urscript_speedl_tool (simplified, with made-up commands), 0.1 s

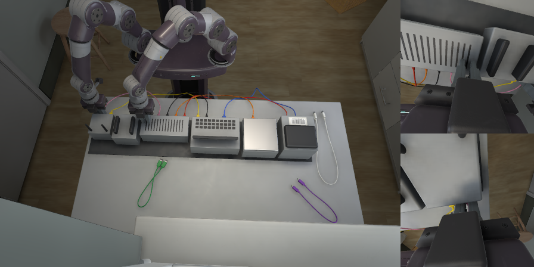R -474 1093 592, 0 100 -7, -100 1 5, 11. L -256 1044 535, -1 99 -10, -100 0 5, 13. Base. Camera 1139, -2 91 41, 100 2 0

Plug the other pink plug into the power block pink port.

right: speedl(in_tool([0.018, 0.002, 0.006, 0.00, 0.00, 0.00]), a=5)
right: rq_move(240)
left: speedl(in_tool([0.000, 0.000, 0.000, 0.00, 0.00, 0.00]), a=5)
left: rq_move(221)
set_base([0.000, 0.000, 0.00])
